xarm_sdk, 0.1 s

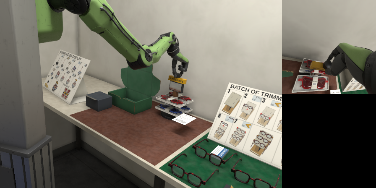R 639 -449 252, 1 0 -100, 68 -73 1, 15, tips 10 25 125, 18 66 126, 6 45 69, -10 42 62. Base. Camera -637 -585 578, 91 24 -34, 28 -96 7
arm.set_servo_cartesian([638.7, -449.5, 252.3, 179.6, -0.5, 43.2])
arm.set_gripper_position(134)
arm.move_thumb(10.1, 25.2, 124.8)
arm.move_index(18.3, 66.0, 126.0)
arm.move_middle(6.3, 44.8, 68.8)
arm.move_ring(-10.2, 41.8, 61.6)
base.move(0.0, 0.0, 0.0)

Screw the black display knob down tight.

arm.set_servo_cartesian([638.4, -448.8, 253.0, 179.6, -0.4, 43.1])
arm.set_gripper_position(5)
arm.move_thumb(19.1, 35.2, 122.9)
arm.move_index(16.6, 56.6, 123.4)
arm.move_middle(6.3, 44.7, 68.0)
arm.move_ring(-10.1, 41.8, 60.9)
